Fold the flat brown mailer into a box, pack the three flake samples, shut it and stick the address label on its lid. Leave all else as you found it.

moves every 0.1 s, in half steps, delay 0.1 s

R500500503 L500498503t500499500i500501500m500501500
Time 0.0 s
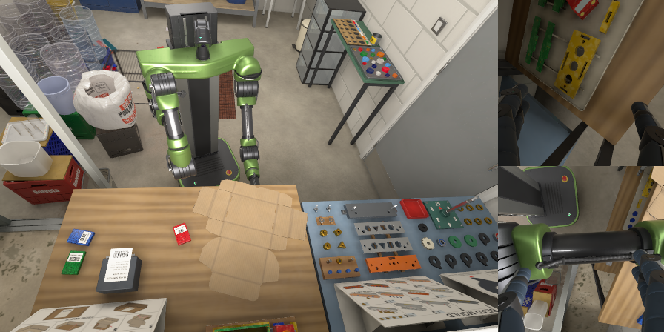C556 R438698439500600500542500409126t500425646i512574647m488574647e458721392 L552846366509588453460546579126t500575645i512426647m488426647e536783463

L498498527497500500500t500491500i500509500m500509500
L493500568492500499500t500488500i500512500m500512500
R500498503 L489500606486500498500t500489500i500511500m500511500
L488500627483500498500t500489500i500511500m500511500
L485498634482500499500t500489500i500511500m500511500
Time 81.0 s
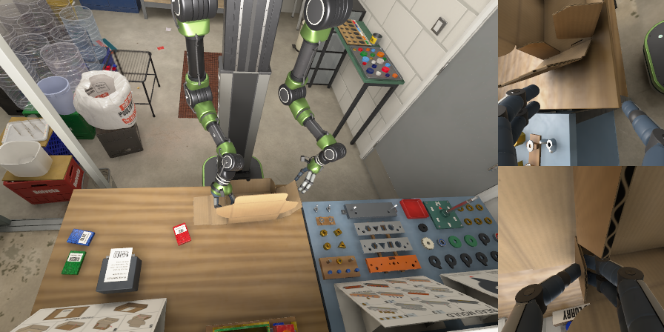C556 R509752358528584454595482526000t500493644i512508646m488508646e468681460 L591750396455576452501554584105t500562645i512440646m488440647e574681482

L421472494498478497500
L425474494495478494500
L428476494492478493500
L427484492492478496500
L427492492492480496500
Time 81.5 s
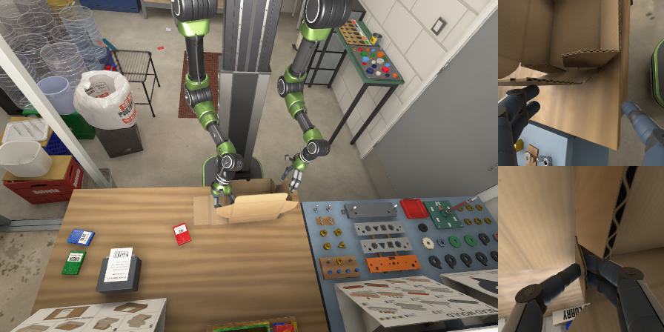C556 R509752358528584454595482526000t500493644i512508646m488508646e468681460 L576745394466576445489555583106t500562645i512440646m488440647e573679493

L427500492492480499500i500499501
L426504491492480499500
L426506491492480499500
L428506491493482500500
L449506496496488501500
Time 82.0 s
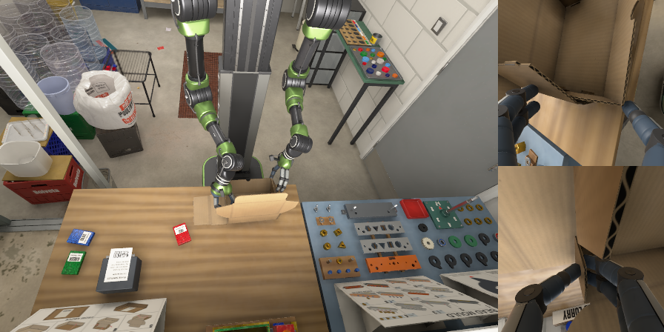C556 R509752358528584454595482526000t500493644i512508646m488508646e468681460 L561745392477574436478560577106t500562645i512438647m488440647e580678499

Li500501500
hold
L496500501i500502500
hold
Li500503500
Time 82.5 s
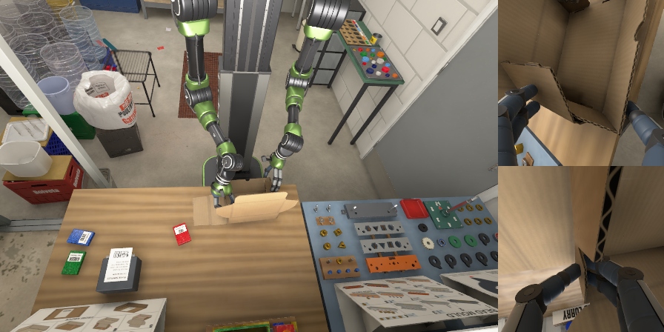C556 R509752358528584454595482526000t500493644i512508646m488508646e468681460 L556746391479572434475561575106t500562645i512438647m488440647e581678499

Rt500516493i500482491m500485493 L497500500t500492500i500499500m500508500
Rt500525485i500475485m500477487 L498498497500500497500t500488500i500499500m500512500
Rt500527483i500473484m500475486 L496498495t500488500m500512500
L496496495t500497500m500512500
Rt500526484 L496496495502502496500t500504500m500512500
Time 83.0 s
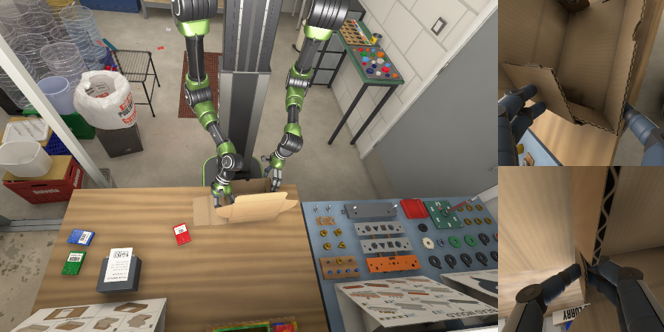C556 R509752358528584454595482526000t500494644i512507646m488507646e468681460 L556746391480573434475561575091t500552645i512437646m488450647e581678498

L496496495t500494500i500506501m500504500
L496496495502502496500t500492500
L496496495
L497496492502502496500t500493500i500505501m500503500
Li500506500m500505500
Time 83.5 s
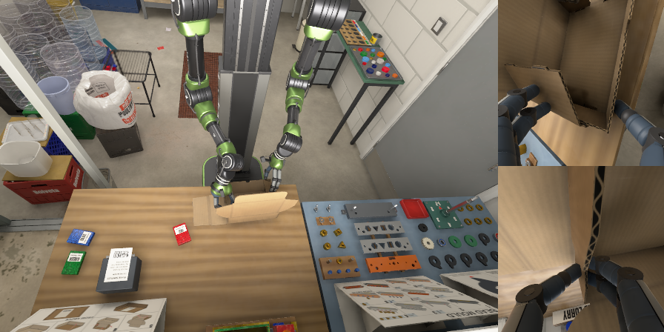C556 R509752358528584454595482525000t500494644i512507646m488507646e468681460 L556745390481574435477561576083t500547646i512441647m488454646e582678497

L497496492t500495500i500506500m500506500
L496496495502502496500t500495500i500505500m500506500
L495496494t500494500i500504500m500506500
L495496494i500504500m500504500
L495496494
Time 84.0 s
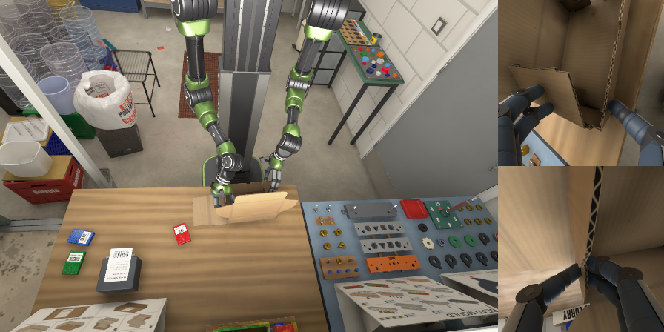C556 R509752358528584454595482525000t500494644i512507646m488507646e468681460 L555744389482575436479561577073t500543646i512447647m488458646e582679495

L498496494502500496500
L487500492507504492500t500494499i500504500m500505500
L468504491515510486500
L457508490523516480500i500504500m500506500
Rt500526485i500473483 L463512490530518480500t500496500
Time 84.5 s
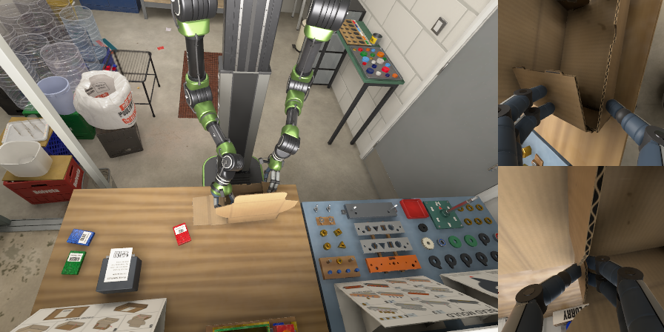C556 R509752358528584454595482525000t500494644i512507646m488507646e468681460 L553744388484578440484558580067t500539645i512451647m488459646e582680489

L477512492533518480500t500495500i500504500m500507500
L490512493535518484500m500507500
L499514496532514483500
L506520498524506485500t500495500i500503500m500507500
L510524500516500485500t500495500i500503500m500507500
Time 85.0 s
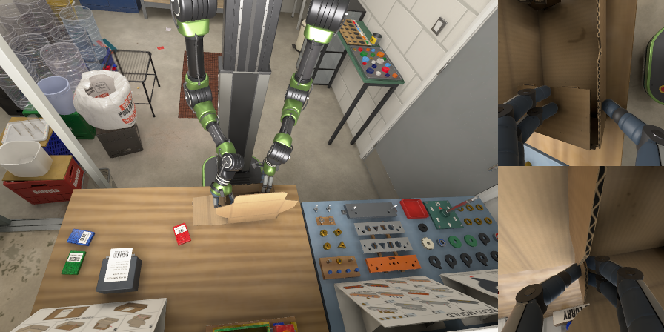C556 R509752358528584454595482525000t500494644i512507646m488507646e468681460 L549747386489591460500540592059t500535645i512454647m488464646e579681474

L512526503512496486500t500494500i500504500m500507500
L514526505509496486500t500494499i500505500m500509499
L515526504506494485500t500493499i500506500m500509499
L512520503506496488500t500492499i500507500m500509499
L510514503t500492498i500506499m500511498
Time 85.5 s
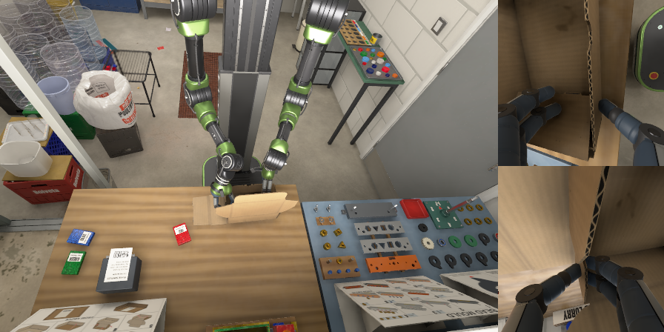C556 R509752358528584454595482525000t500494644i512507646m488507646e468681460 L551752387499594467502533594047t500529644i512461647m488468646e577681470

L507508502502498496500t500491498i500507499m500511498
Lt500491498i500507499m500511498
Lt500491498i500507499m500510498
Lm500508499
Lt500496500i500502500m500505500
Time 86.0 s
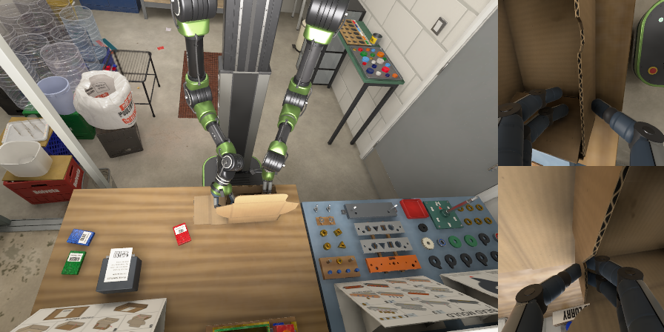C556 R509752358528584454595482526000t500494644i512507646m488507646e468681460 L553753387502595468502532595027t500519643i512470645m488480645e577681469

Lt500499502i500500501m500502501
Lt500501502i500499501
L502502503497508500500t500505502i500498501m500497501
L505504506495514496500t500512501i500496500m500489501
Rt500525486i500472483m500475486 L507506510492520493500t500517501i500494500m500483501
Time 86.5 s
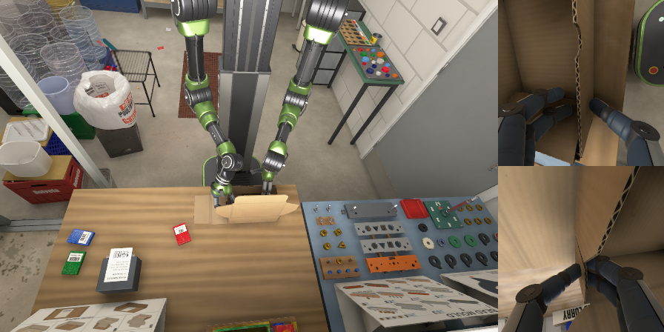C556 R509752358528584454595482526000t500494644i512507646m488507646e468681460 L553753387502594467504533594027t500520645i512470646m488481646e577681470

L508506511491524492500t500515501m500484501
L510504507492532489500m500486500
L514504505492538486500t500504500m500491500
L516504501492542483500m500494500
L516502498494546482500
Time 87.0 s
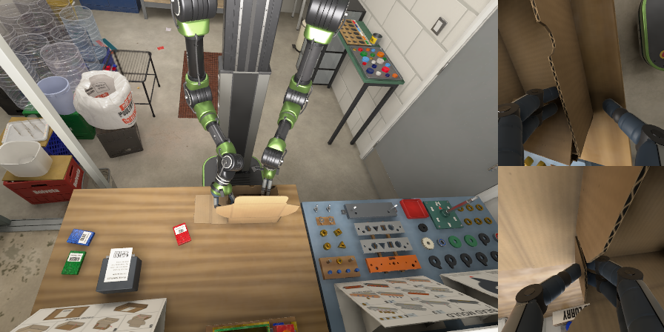C556 R509752358528584454595482526000t500494644i512507646m488507646e468681460 L555755388501592461529537588057t500537646i512465646m488461646e579681474

L516502495496546481500
L518500497498548481500m500501500
L518500497500546480500m500502500
L518500497501546482500m500503500
L515500494501546482500m500504500
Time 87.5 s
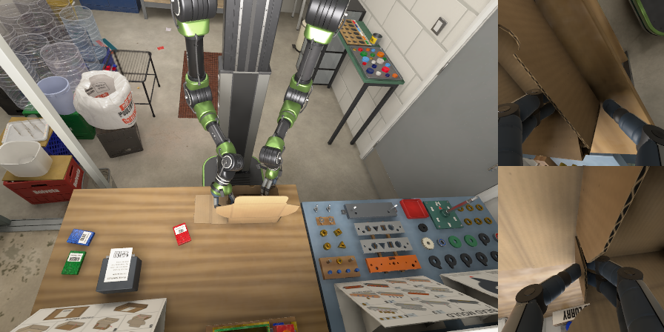C556 R509752358528584454595482526000t500494644i512507646m488507646e468681460 L559755387499591459561532572057t500537646i512465646m488460646e579681476

L515500494504548482500m500505501
L514498492504548482500m500506501
L513498490507548482500
L513498490505548484500m500505500
L513498488505548484500
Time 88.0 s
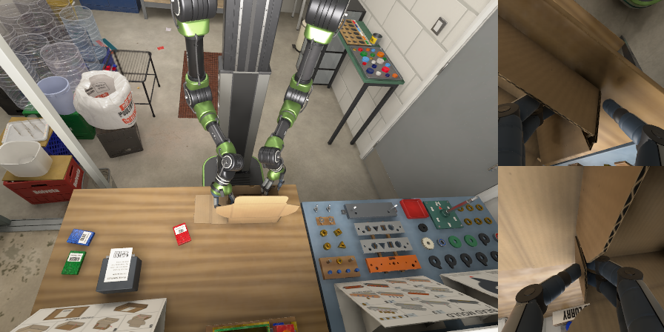C556 R509752358528584454595482526000t500494644i512507646m488507646e468681460 L561754385497593463585522547055t500537646i512465646m488464647e579681476

L513498488502546483500m500504499
L512498486502546483500
L510498487504548485500
L510500487502546486500
L508500491502534489500
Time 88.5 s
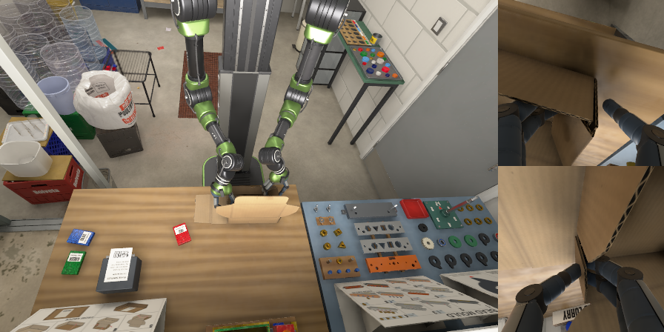C556 R509752358528584454595482526000t500494644i512507646m488507646e468681460 L563754382495594467598511516055t500537646i512463646m488466646e580681476

hold
Li500503500
Li500504500m500501500
Li500505500
hold
L501500502t500495500i500501500m500500501
L502502496498500501500i500500501
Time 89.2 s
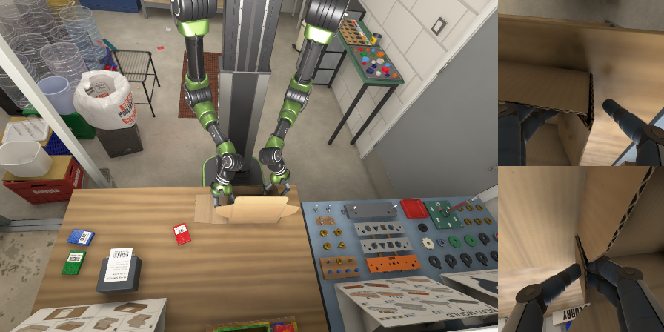C556 R509752358528584454595482526000t500494644i512507646m488507646e468681460 L564754381495594468599508508056t500537646i512462646m488466646e580681477

L504504492500502503500t500495500i500499500
L503506488500504503500t500495500
L502506486500504503500t500495500
L502504486500504503500t500495500m500501499
L503504488t500495500
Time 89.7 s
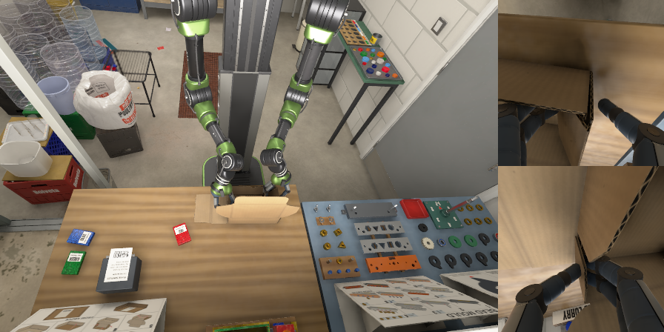C556 R509752358528584454595482526000t500494644i512507646m488507646e468681460 L565755379493594468599509506049t500529646i512460647m488465647e579681475

L503504488498504501500t500495500
L503506488498504501500t500495500
L503506488500504503500t500495500
L502504489t500495500m500500501
Lt500495500m500500501
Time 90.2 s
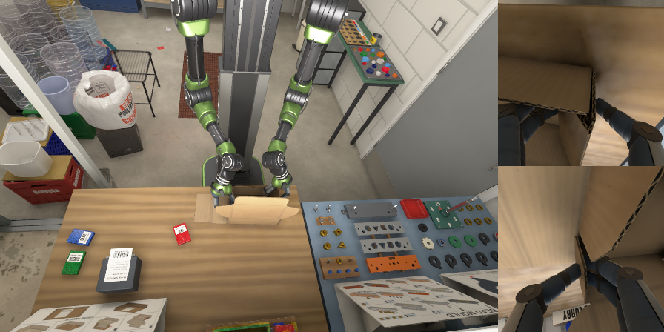C556 R509752358528584454595482526000t500494644i512507646m488507646e468681460 L565756377491594468599511503042t500522646i512460646m488465646e579681474

L500500497t500495500
Rt500524487i500472482m500475485 Lt500499500m500501500
Lt500488495i500511499m500512498
Lt500477488i500522496m500522494
L500500500499500506500t500469482i500528494m500528492
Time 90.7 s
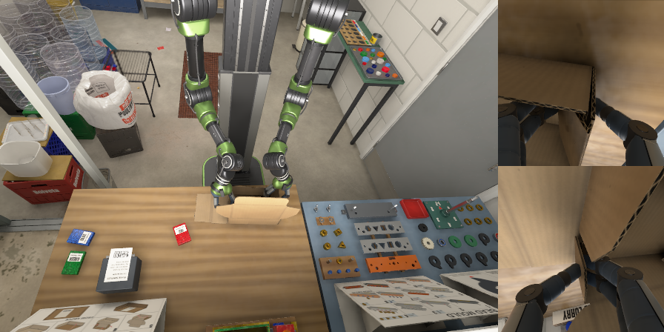C556 R509752358528584454595482526000t500493644i512507646m488507646e468681460 L565756376490594468599511503034t500517645i512464646m488468647e578681473

L501498502498500517500t500475485i500520495
L502494499498500527500t500476488i500519495m500522493
L502492499497500532500t500481492m500522493
L502494499496500535500t500483493i500516495m500522492
Rt500525486i500471481m500478487 L502494499496500535500i500516494m500523491
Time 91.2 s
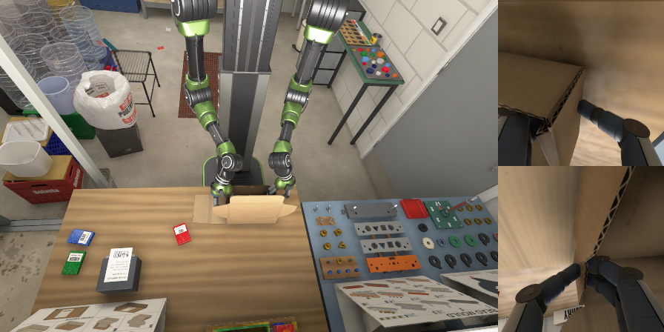C556 R509752358528584454595482525000t500493645i512508646m488505645e468681460 L566756376477592467597525503007t500502638i512478645m488477645e579681477

L500494497497500530500t500486493
L499494498497498520500t500487494m500523490
L496494498498500504500
L494496499497500490500
L492498499499500478500
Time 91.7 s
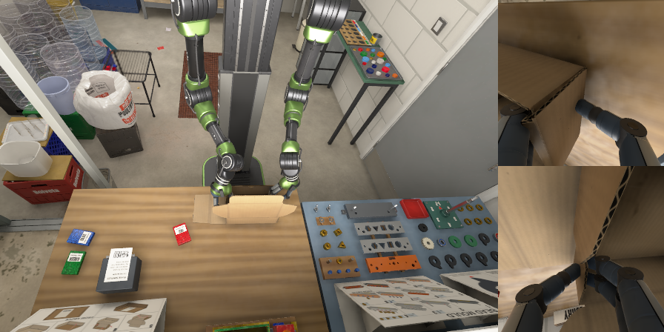C556 R509752358528584454595482525000t500493645i512508646m488505645e468681460 L566756376466588467593537502005t500501639i512480644m488479646e579681478

L492500499500500473500
L490500497500500470500
L490500497500500467500
L490500497501500472500
hold
